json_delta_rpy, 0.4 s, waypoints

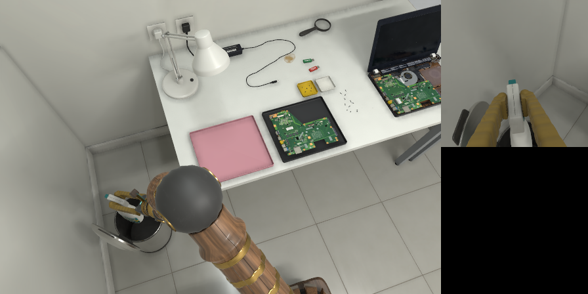R 814 536 672, 50 62 -61, 78 -62 1, 23. Camera 299 256 1980, 42 -14 -89, -31 -95 0

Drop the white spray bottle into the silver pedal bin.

{"arm": {"position": {"x": -1.0, "y": 1.9, "z": -80.6}, "rotation": {"roll": -0.1, "pitch": 0.3, "yaw": 0.7}, "grip": 0.00}}
